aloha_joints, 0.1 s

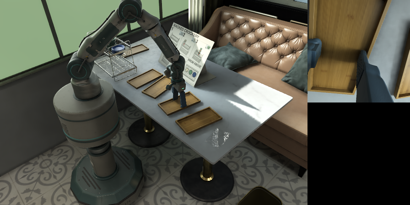R joints 38 41 110 11 32 -38, 439 -291 767, 2 11 -99, 18 98 12, 72. Torso joints 120. Base. Camera -389 -1217 1717, 46 64 -62, 78 -63 -7
[0.670, 0.723, 1.918, 0.195, 0.561, -0.655, 0.80, 0.120, 0.000, 0.000, 0.000]

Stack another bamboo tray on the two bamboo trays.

[0.669, 0.698, 1.921, 0.188, 0.583, -0.651, 0.84, 0.120, 0.000, 0.000, 0.000]
